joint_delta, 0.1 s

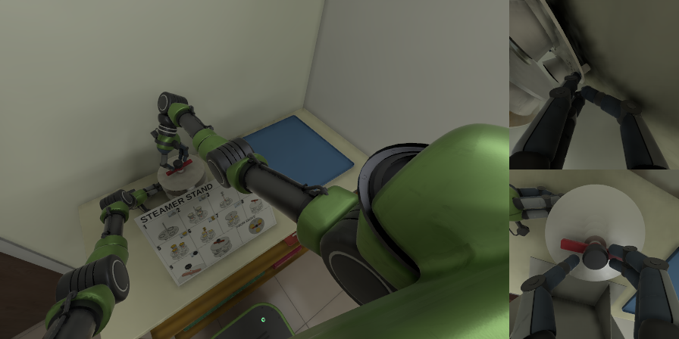R joints -6 59 34 38 -106 75, 733 -89 178, 0 0 -100, 46 -89 0, 42, tips 0 -30 145, 12 29 146, -12 29 146. L joints -7 41 31 12 -40 -85, 782 21 21, 41 -77 -48, 31 62 -72, 0, tips 0 -9 135, 12 -28 158, -12 -12 156. Torso joints 679. Base. Head -33 51. Camera 98 -41 838, 52 -34 -78, -54 -84 0

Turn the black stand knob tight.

R500503494500503500494t500504500i500496500m500496500 L498502490490506504500t500498499i500518498m500502500 B500500500 E499500
